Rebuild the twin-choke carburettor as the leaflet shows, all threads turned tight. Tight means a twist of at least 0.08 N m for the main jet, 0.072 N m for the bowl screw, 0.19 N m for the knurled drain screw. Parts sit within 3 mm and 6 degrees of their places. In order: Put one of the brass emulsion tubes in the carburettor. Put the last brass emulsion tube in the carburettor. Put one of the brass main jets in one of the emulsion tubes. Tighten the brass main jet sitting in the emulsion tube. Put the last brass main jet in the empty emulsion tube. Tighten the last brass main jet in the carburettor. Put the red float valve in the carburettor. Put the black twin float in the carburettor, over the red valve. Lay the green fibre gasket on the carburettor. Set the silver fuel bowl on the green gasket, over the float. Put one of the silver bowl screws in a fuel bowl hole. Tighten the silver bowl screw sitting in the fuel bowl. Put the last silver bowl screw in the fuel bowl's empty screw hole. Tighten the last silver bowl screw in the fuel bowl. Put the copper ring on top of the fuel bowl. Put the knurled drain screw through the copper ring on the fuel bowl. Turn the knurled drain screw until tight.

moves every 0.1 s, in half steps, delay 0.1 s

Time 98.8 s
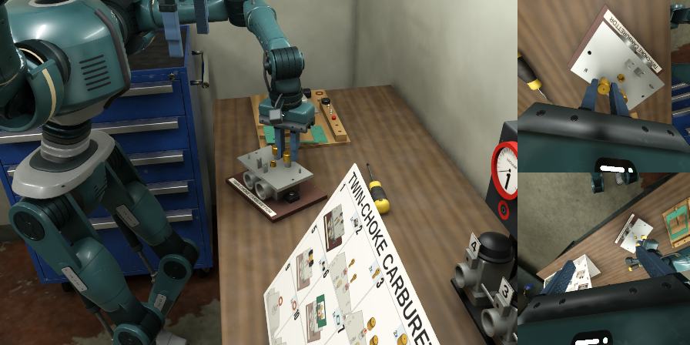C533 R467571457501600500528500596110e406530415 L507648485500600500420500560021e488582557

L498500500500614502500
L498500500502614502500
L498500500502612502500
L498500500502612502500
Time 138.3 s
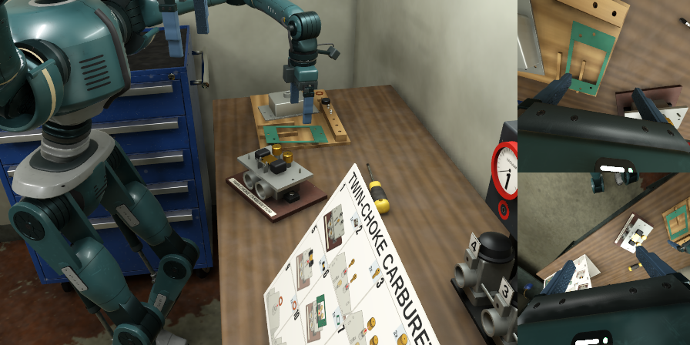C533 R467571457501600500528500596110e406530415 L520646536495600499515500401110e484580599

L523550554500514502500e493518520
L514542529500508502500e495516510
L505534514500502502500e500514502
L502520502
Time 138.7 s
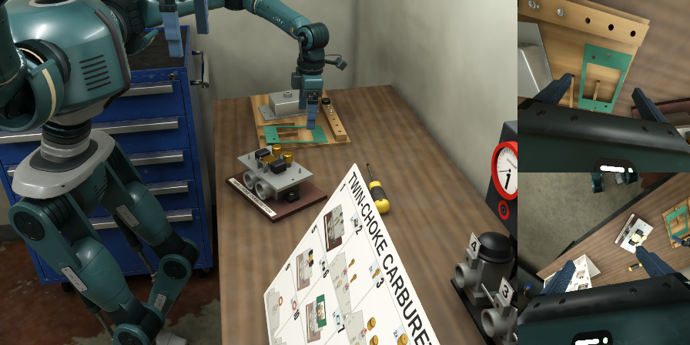C533 R467571457501600500528500596110e406530415 L524656546492600499507499400110e482584604

L500506500500500500500
hold
hold
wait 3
L500522498
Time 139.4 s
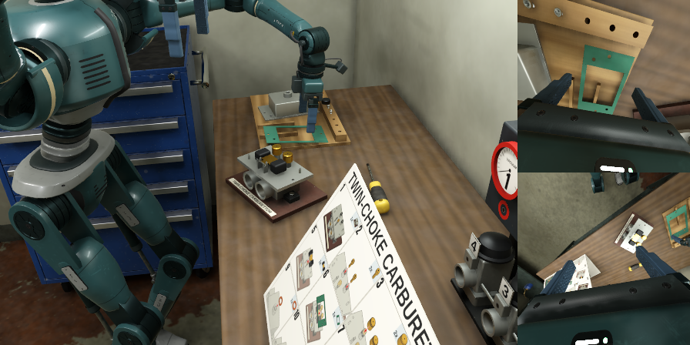C533 R467571457500600500528500596110e406530415 L524658546492600499507499400110e482585604

L498544496
L498550498502500502500
L500538500
L500520500
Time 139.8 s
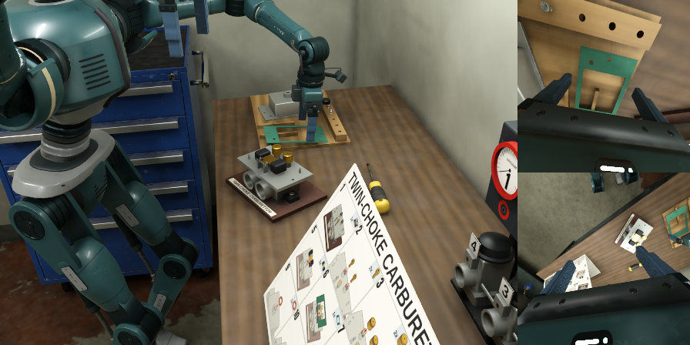C533 R467571457501600500528500596110e406530415 L524665545491600499507500400110e483588602

L500506500
hold
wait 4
L500500500500500500494
hold
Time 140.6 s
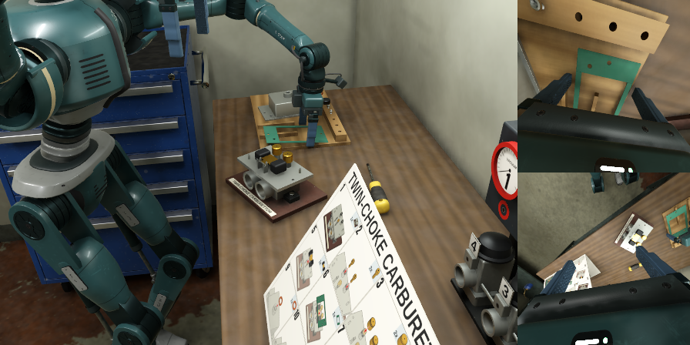C533 R467571457501600500528500596110e406530415 L524667545491600499507500400110e483589601

L500500500500500500494
L500500500500500500494
hold
L500500500500500500494
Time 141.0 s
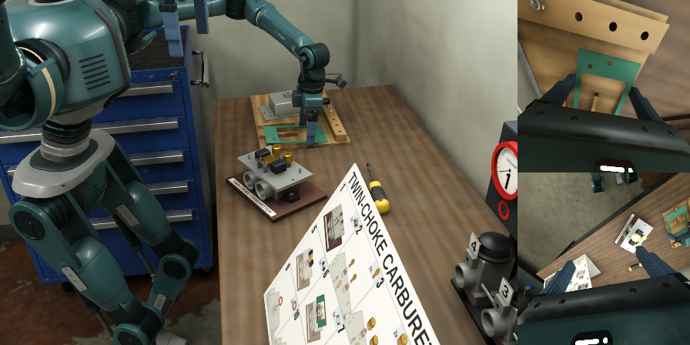C533 R467571457501600500528500596110e406530415 L524667545491600499507500400098e483589601

hold
L500500500500500500494
hold
L500500500500500500494
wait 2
L500470500
L500440496500502498500
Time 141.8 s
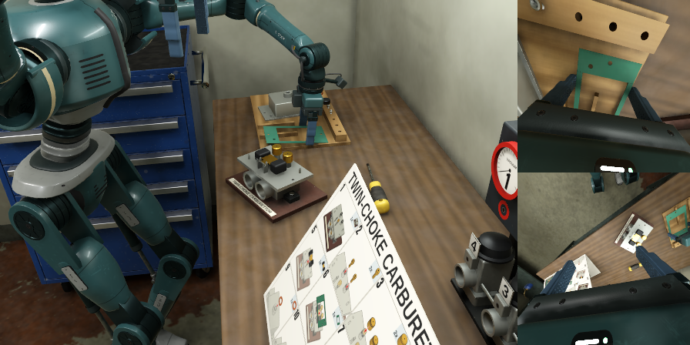C533 R467571457500600500528500596110e406530415 L524667545491600500507500400095e483589601

L495416482500510498500
L488410467500520498500
L485424451500530498500
L484446441500536498500
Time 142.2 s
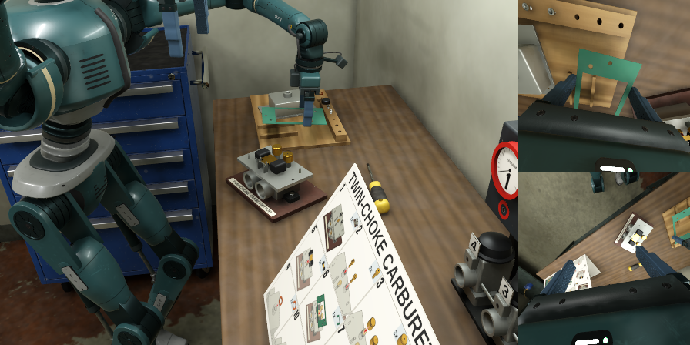C533 R467571457500600500528500596110e406530415 L522649541493600500497500400095e483583602

L482464437500538498500e513476459
L480468435498540498500
L478474430498538500500
L479478426498538500500
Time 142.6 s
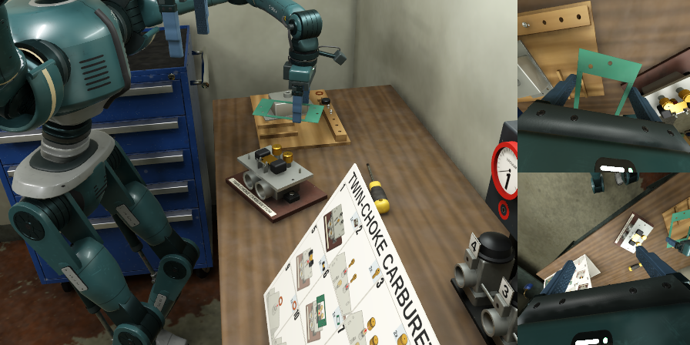C533 R467571457500600500528500596110e406530415 L518642527495600502469500405095e485578594

L477484416498538498500
L474490412498538498500
L472494408498538498500
L472494404498538498500
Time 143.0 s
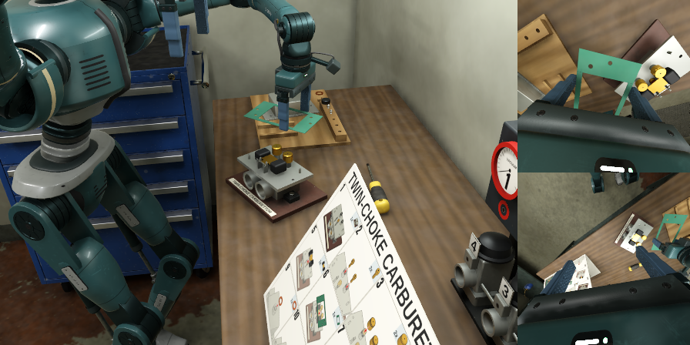C533 R467571457501600500528500596110e406530415 L513638509497600502444500417095e488577581

L470496402498538498500
L470496404498538498500
L474500412498534498500
L477508424498528498500
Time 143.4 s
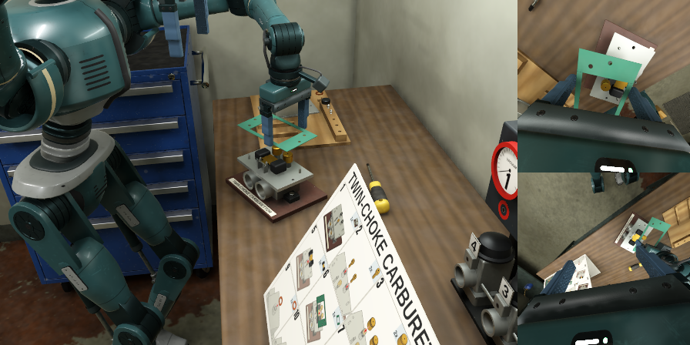C533 R467571457501600500528500596110e406530415 L506638489499600502423500437095e488577563

L485522449496520498500
L493530478
L498522494498504500500
hold
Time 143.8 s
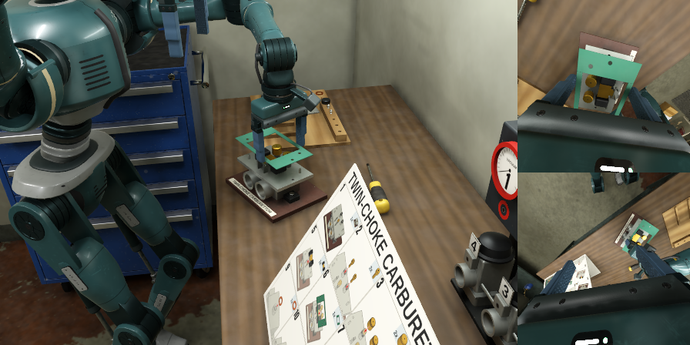C533 R467571457501600500528500596110e406530415 L503642480500600500416500446095e487580553

hold
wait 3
L500512502500498500500
L502526502500496498500
L502532502
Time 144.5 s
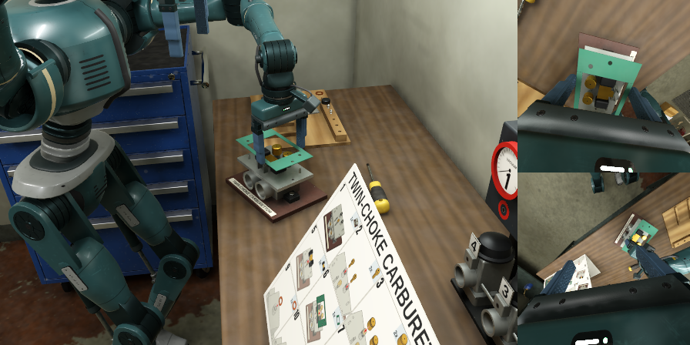C533 R467571457501600500528500596110e406530415 L503643480500600500415500447095e487581553

L500526500
L500524498
L500526500
L500526500
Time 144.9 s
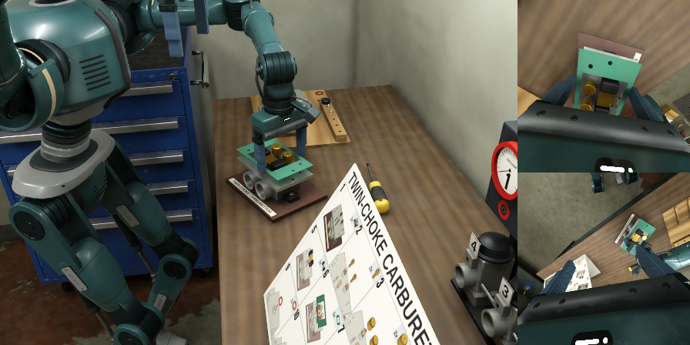C533 R467571457501600500528500596110e406530415 L503649480501600500416500445095e487583553

L500522500
L500514500
hold
hold
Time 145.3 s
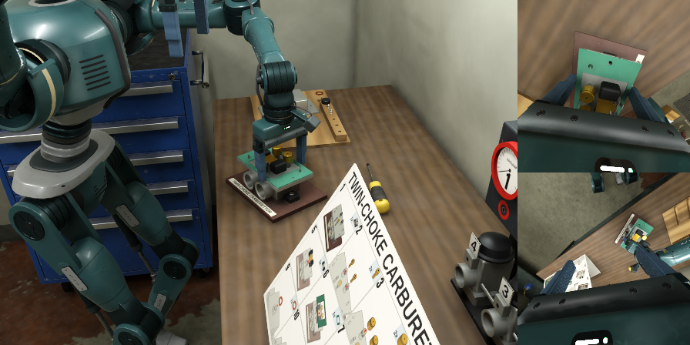C533 R467571457501600500528500596110e406530415 L503653480500600499416500446095e487586553

L500504500502500498510
L500504500502500498509
L500504500
L502500500500500500500
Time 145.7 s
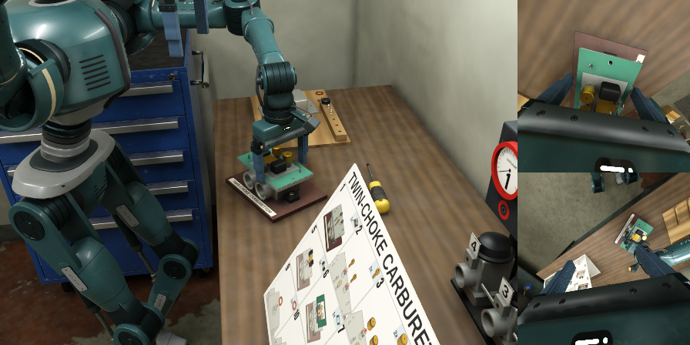C533 R467571457501600500528500596110e406530415 L503654480501600500416501446105e487586553

hold
L500498500
hold
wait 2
L500474500
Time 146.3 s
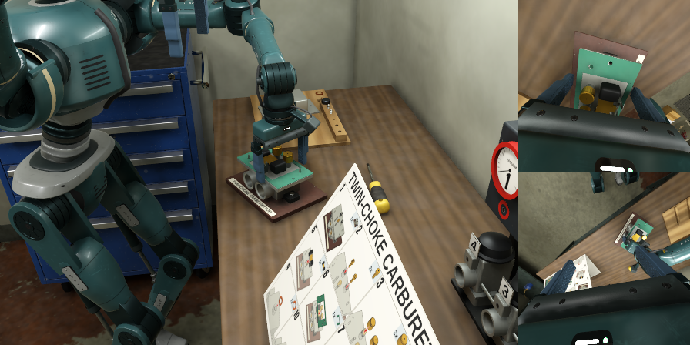C533 R467571457501600500528500596110e406530415 L503654480501600500416501446104e487586553

L500446506500498500500e499462510
L502432530500490500500e504456534
L504438558500480500500e508464559
L507460583500470500500e507470583
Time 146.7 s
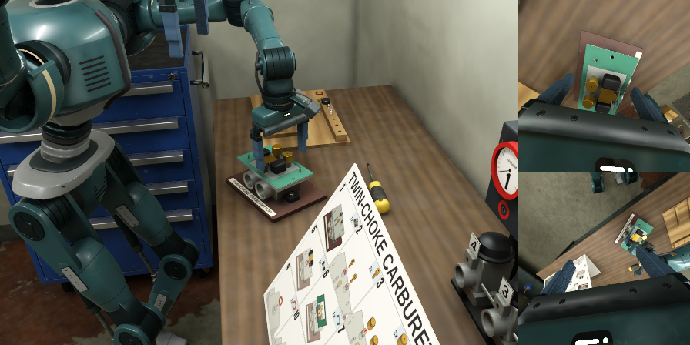C533 R467571457501600500528500596110e406531415 L504645482501600500418501443104e488580556

L508486597500466500500
L509498605500464502500
L509502603500464502500
L509504605500464500500
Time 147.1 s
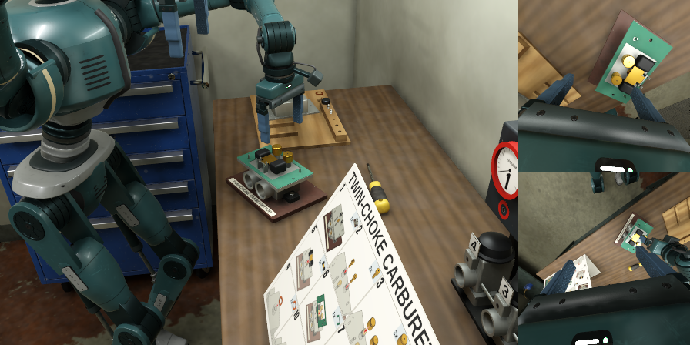C533 R467571457500600500528500596110e406530415 L506639502501600500434500425104e488576575

L507506605500466500500
L509508607502466500500
L509508605502468502500
L509508605500468502500
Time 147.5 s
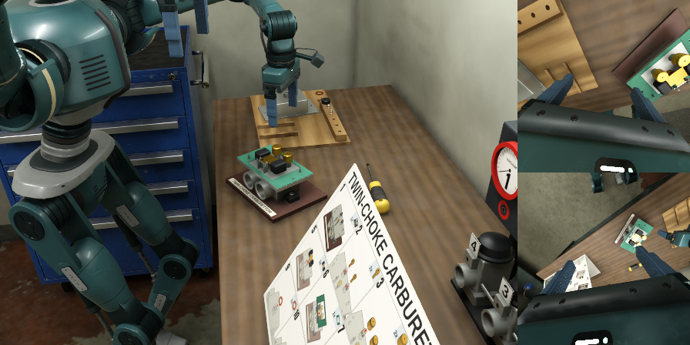C533 R467571457501600500528500596110e406530415 L508640524501600500455500411104e484576596

L507506603500468500500
L507506605502466500500e455502575
L507508605502468500500
L509508605500468500500
